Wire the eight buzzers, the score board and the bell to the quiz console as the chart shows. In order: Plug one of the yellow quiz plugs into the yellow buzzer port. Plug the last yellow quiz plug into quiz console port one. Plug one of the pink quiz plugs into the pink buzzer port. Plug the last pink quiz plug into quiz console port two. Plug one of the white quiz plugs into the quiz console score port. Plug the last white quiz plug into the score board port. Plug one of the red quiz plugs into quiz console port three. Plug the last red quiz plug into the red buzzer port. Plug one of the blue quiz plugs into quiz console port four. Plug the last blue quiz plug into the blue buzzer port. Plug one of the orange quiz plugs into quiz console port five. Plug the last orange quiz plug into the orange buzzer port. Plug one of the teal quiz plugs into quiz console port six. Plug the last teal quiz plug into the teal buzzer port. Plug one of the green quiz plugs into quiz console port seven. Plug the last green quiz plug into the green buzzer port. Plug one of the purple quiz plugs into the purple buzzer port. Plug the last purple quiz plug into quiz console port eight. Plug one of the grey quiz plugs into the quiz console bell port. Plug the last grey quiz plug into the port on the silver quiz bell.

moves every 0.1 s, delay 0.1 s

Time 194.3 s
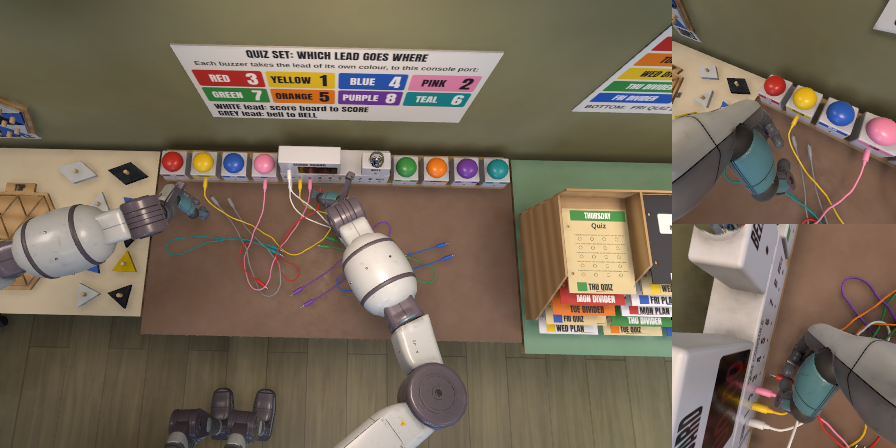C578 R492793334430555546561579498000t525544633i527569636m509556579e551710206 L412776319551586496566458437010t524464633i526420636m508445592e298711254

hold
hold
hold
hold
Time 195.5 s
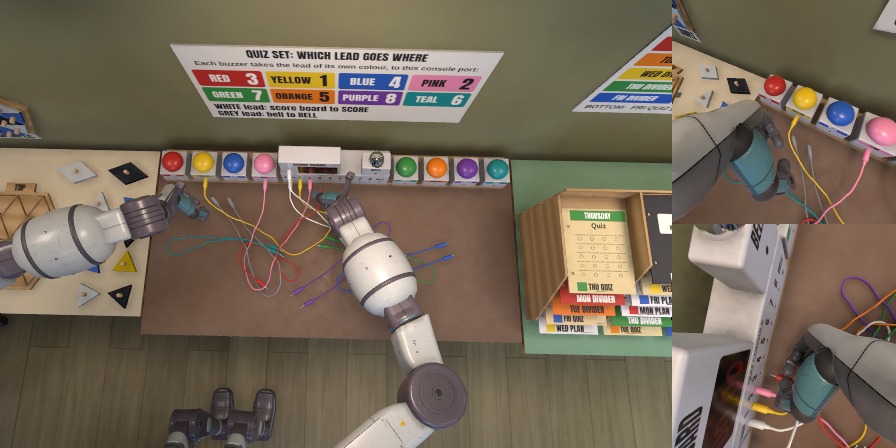C578 R492793334430555545561579498000t525544633i527569636m509556579e551710206 L412776319551586496566458437010t524464633i526420636m508445592e298711254

R500498503496496501500
R500498503496496500500
R500499503497496500500
R500499503497497500500
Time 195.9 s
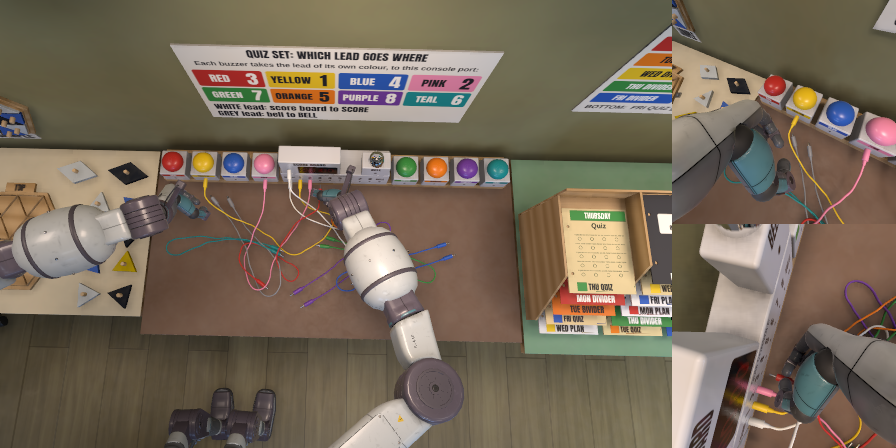C578 R492792335427557539561579497000t525544633i527569636m509556579e549710209 L412776319551586496566458437010t524464633i526420636m508445592e298711254

R500499502498498500500
hold
hold
hold
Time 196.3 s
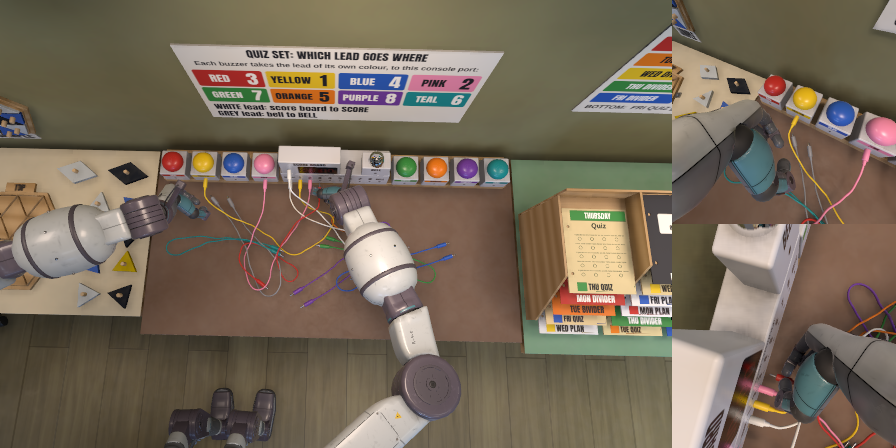C578 R492792335427557536561579497000t525544633i527569636m509556579e548710210 L412776319551586496566458437010t524464633i526420636m508445592e298711254

R501500501499500500500
R501501502498500500500
R501500503498499500500
R500501502
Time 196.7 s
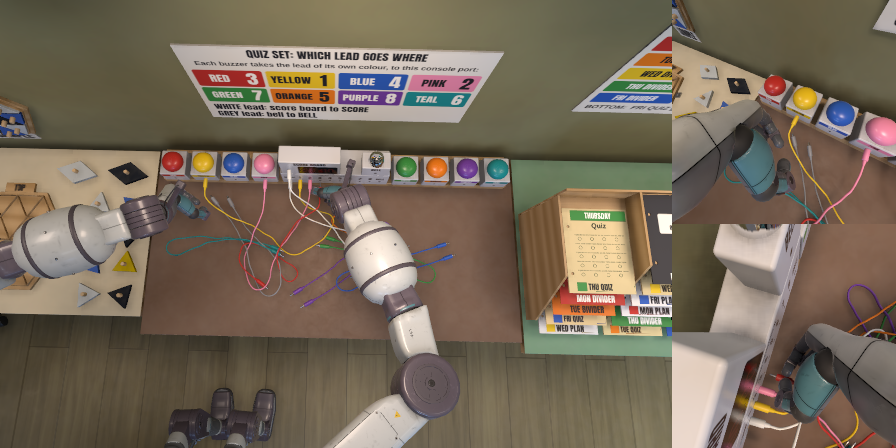C578 R493792336426558535561579496000t525544633i527569636m509556579e547710211 L412776319551586496566458437010t524464633i526420636m508445592e298711254

R500500503
R500500504
R500499505
R501500505
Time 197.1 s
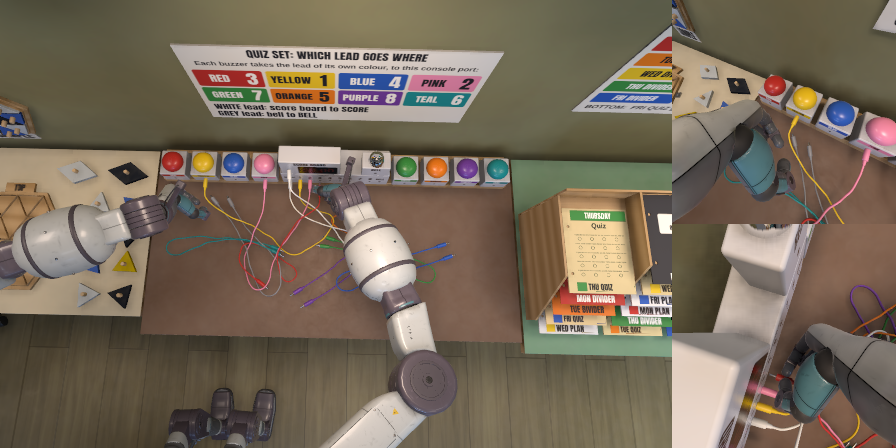C578 R492792338426558534561579496000t525544633i527569636m509556579e546710213 L412776319551586496566458437010t524464633i526420636m508445592e298711254

R500501505
R500500504
R500500503
hold
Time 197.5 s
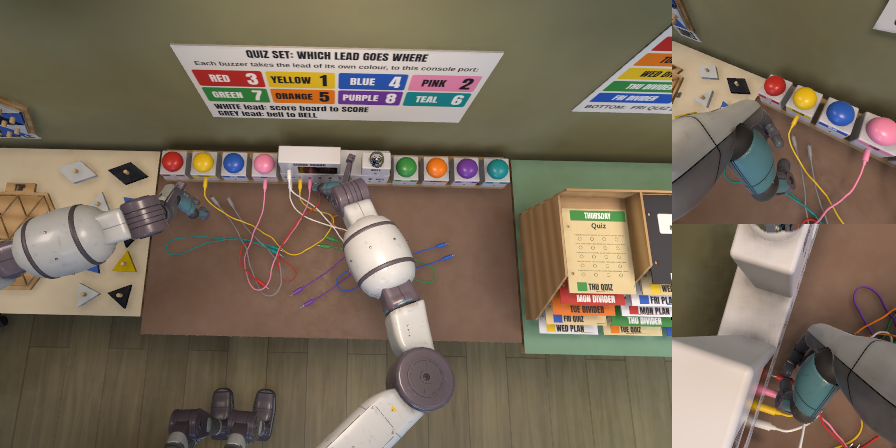C578 R493792339426558534561579496000t524544633i527569636m509556579e545711214 L412776319551586496566458437010t524464633i526420636m508445592e298711254

Rt502505498i501495497
Rt502506497i501494496 L500501500
Rt502507497i501493496
Rt502512494i502489493m500500501
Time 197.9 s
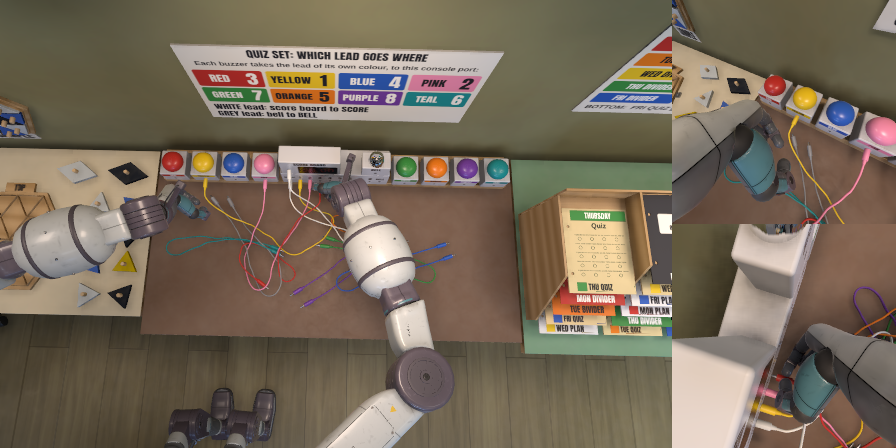C578 R493792339426558534561579496000t524544633i527569636m509556579e545711214 L412776319551586496566458437010t524464633i526420636m508445592e298711254

R499500503t503518490i504483489
R499500504t503520489i504481488
R500500505t503521489
R500500505m500500499
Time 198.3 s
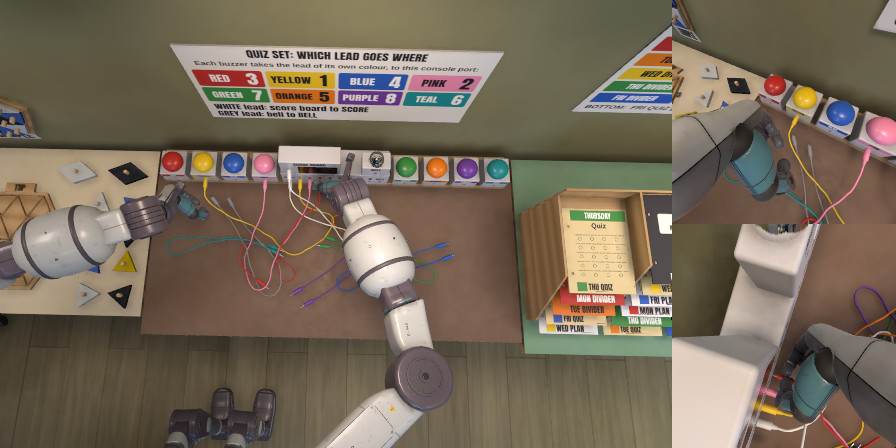C578 R493792339426558534561579496000t524544633i527569636m509556580e545711214 L412776318551586496566458437010t524464633i526420636m508445592e298711254

R500500505i504480487
R500499505t504520489
R500499506
R499499507
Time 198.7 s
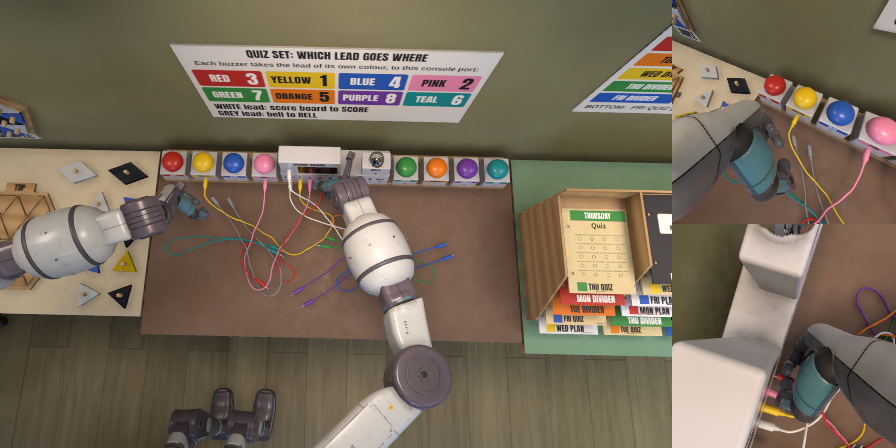C578 R493792340426558534561579496000t524545633i527569636m509556579e544711215 L412776318551586496566458437010t524464633i526420636m508445592e298711254

R499499507
R499499508
R499498509
R499498509
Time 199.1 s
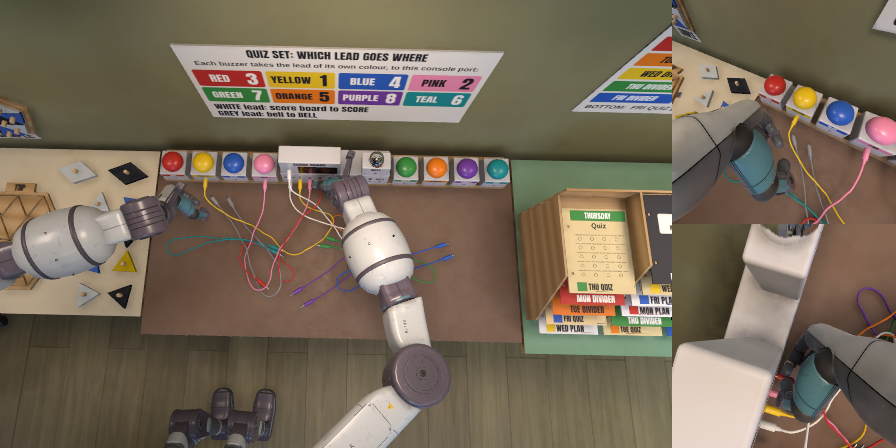C578 R492792342426558534561579496000t524545633i527569636m509556579e543711216 L412776318551586496566458437010t524464633i526420636m508445592e298711254

R499498508
R499498508
hold
Rt504519489
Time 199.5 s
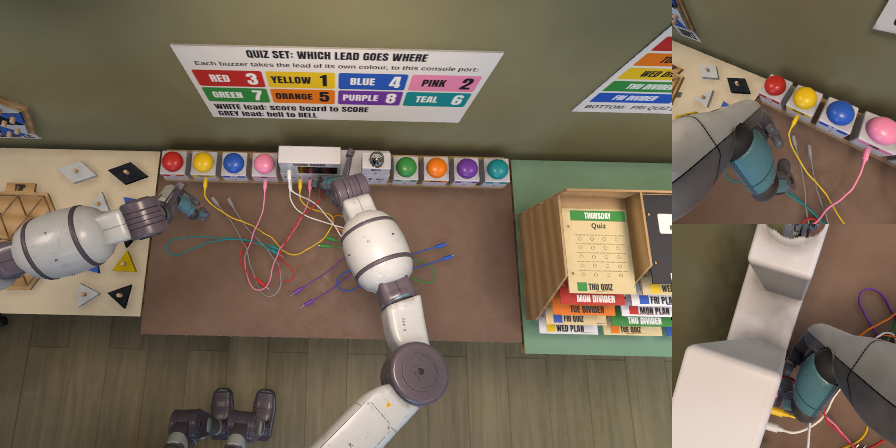C578 R492792342427558534561579495000t522545633i527569636m509556579e543712217 L412776318551586496566458437010t524464633i526420636m508445592e298711254

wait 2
R499498504
R499499501
R500500499
R500500497500500500500e503496498
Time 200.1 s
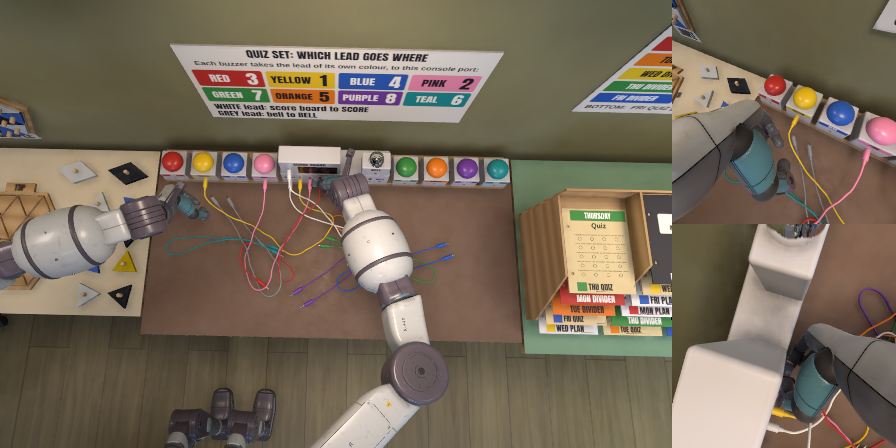C578 R492792342426558535561579496000t522545633i528569636m509556579e543711216 L412776319551586496566458437010t524464633i526420636m508445592e298711254

R500500497
Rt504518490i504482488
Rt504520489i504480487
hold
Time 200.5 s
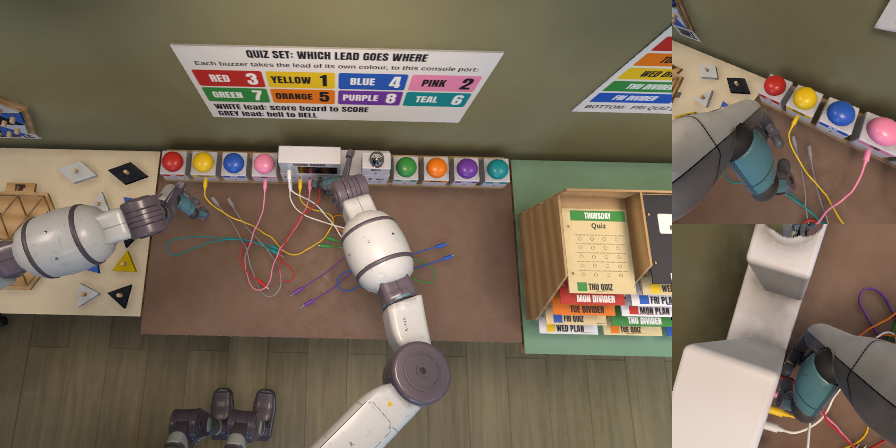C578 R492792342427558535561579496000t523545633i527569636m509556579e544710216 L412776319551586496566458437010t524464633i526420636m508445592e298711254

hold
R500500497
hold
hold
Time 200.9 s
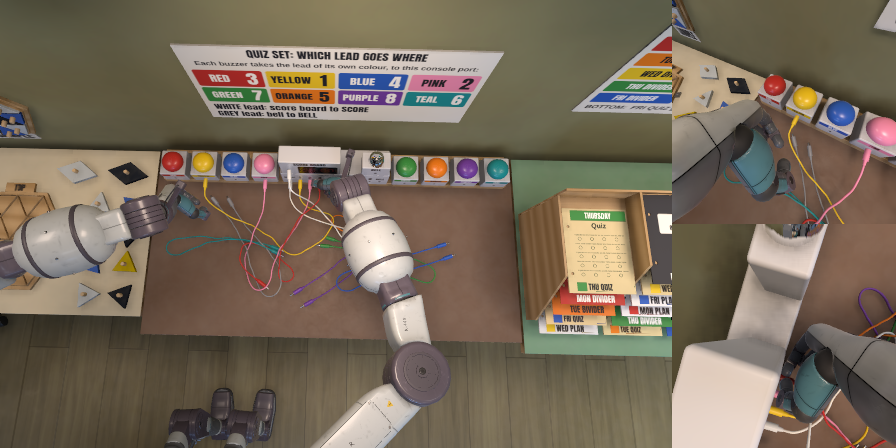C578 R492792342426558535561579496000t523545633i527569636m509556579e544710216 L412776319551586496566458437010t524464633i526420636m508445592e298711254

R500500498t501510495i502489494
R500501499t500501500i500499500
R500500500t500499500i500501500
hold
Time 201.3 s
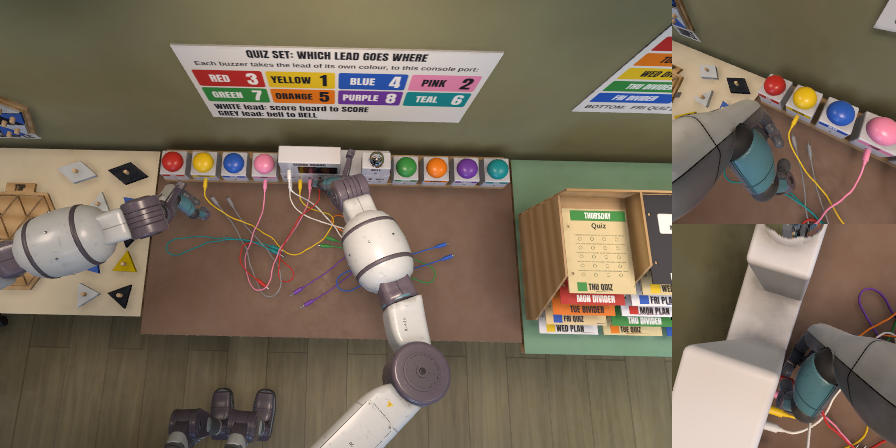C578 R493792342427558535561579496000t523544634i527569637m509556579e544711216 L412776319551586496566458437010t524464633i526420636m508445592e298711254

R500500500t500499500i500501500
R501500499t500498500i500501500
R505496495t500495500i499506500m500500501
R508491490t501490501i499510499m500499506
R507484483t501493500m500500507
